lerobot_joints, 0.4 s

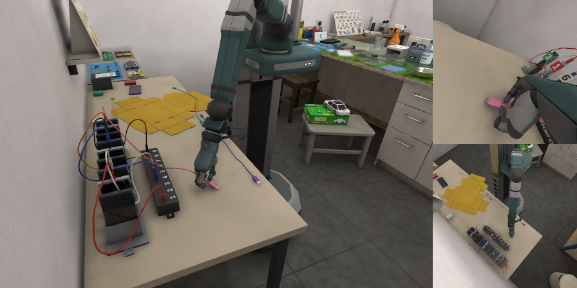R joints 52 63 93 -12 0, 447 -468 11, -1 1 -100, 62 -78 -2, 7, tips 18 31 107, 18 63 108, 6 44 71. Torso joints 685. Base. Camera 1071 -693 556, -79 33 -51, 38 92 0
{"j1.pos": 51.8, "j2.pos": 62.9, "j3.pos": 93.1, "j4.pos": -12.1, "j5.pos": -0.3, "grip.pos": 7, "thumb_x.pos": 17.5, "thumb_y.pos": 31.2, "thumb_z.pos": 106.6, "index_x.pos": 17.7, "index_y.pos": 63.0, "index_z.pos": 108.1, "middle_x.pos": 6.1, "middle_y.pos": 43.5, "middle_z.pos": 71.0, "t1.pos": 685.2, "forward.pos": 0.0, "left.pos": 0.0, "turn_left.pos": 0.0}

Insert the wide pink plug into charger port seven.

{"j1.pos": 51.6, "j2.pos": 62.6, "j3.pos": 93.6, "j4.pos": -12.9, "j5.pos": -2.9, "grip.pos": 7, "thumb_x.pos": 17.6, "thumb_y.pos": 31.2, "thumb_z.pos": 106.9, "index_x.pos": 17.4, "index_y.pos": 63.2, "index_z.pos": 108.1, "middle_x.pos": 6.1, "middle_y.pos": 43.4, "middle_z.pos": 74.0, "t1.pos": 685.2, "forward.pos": -0.2, "left.pos": 0.0, "turn_left.pos": 0.0}
